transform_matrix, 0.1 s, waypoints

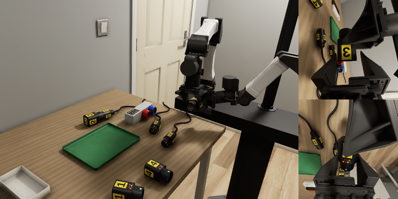R 382 -224 963, 11 7 -99, -12 99 5, 52. L 351 -224 958, 74 -67 -8, -7 -19 98, 72. Camera 1228 149 1385, -74 -53 -41, -59 80 4
right matrix: -0.987 -0.117 0.112 0.382 -0.110 0.992 0.066 -0.224 -0.119 0.053 -0.991 0.963; gripper: 0.052
left matrix: 0.670 -0.070 0.739 0.351 0.719 -0.189 -0.669 -0.224 0.187 0.979 -0.077 0.958; gripper: 0.072

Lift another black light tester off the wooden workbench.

right matrix: -0.987 -0.117 0.112 0.381 -0.110 0.992 0.066 -0.224 -0.119 0.053 -0.992 0.963; gripper: 0.042
left matrix: 0.670 -0.070 0.739 0.353 0.719 -0.189 -0.669 -0.234 0.187 0.979 -0.077 0.955
